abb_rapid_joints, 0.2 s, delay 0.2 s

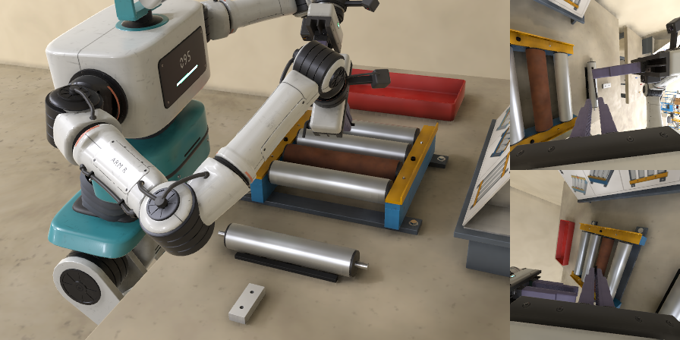R joints 76 35 -54 100 -75 80 -117, 459 -10 216, 0 71 -70, 0 -70 -71, 4. L joints 88 49 -64 114 116 -71 68, 392 33 240, 0 -70 -71, 0 -71 70, 16. Torso joints 280. Base. Camera 677 -1054 755, -31 80 -51, 95 32 -8
T_ROB_R: MoveAbsJ [76.3,35.5,-53.7,99.9,-75.2,79.6,-117.4], vmax, fine, tool0;
T_ROB_R: g_MoveTo 4.4;
T_ROB_L: MoveAbsJ [88.3,48.5,-64.3,114.3,116.3,-71.3,68.1], vmax, fine, tool0;
T_ROB_L: g_MoveTo 16.4;
Set_torso [279.8];
Set_base [0.0,0.0,0.0];

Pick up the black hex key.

T_ROB_R: MoveAbsJ [76.0,35.1,-54.0,100.0,-75.8,79.0,-117.0], vmax, fine, tool0;
T_ROB_R: g_MoveTo 0.0;
T_ROB_L: MoveAbsJ [87.2,47.8,-65.1,115.0,114.4,-69.5,68.6], vmax, fine, tool0;
Set_base [-0.1,0.0,0.0];
